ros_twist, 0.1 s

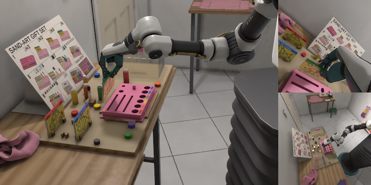R 466 -444 1011, 21 -15 -97, 90 -35 25, 2, tips 15 37 124, 23 54 126, 6 54 125, -10 42 56, -22 42 51. Base. Camera 443 677 1541, -6 -87 -48, -99 10 -5

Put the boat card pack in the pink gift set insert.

twist: {linear: {x: -0.020, y: -0.010, z: -0.092}, angular: {x: 0.00, y: 0.00, z: 0.00}}
gripper: {position: 0.000}
thumb: {thumb_x: 0.000, thumb_y: 0.000, thumb_z: 0.000}
index: {index_x: 0.000, index_y: 0.000, index_z: 0.000}
middle: {middle_x: 0.000, middle_y: 0.000, middle_z: 0.000}
ring: {ring_x: 0.000, ring_y: 0.000, ring_z: 0.000}
little: {little_x: 0.000, little_y: 0.000, little_z: 0.000}
cmd_vel: {linear: {x: 0.000, y: 0.000}, angular: {z: 0.00}}
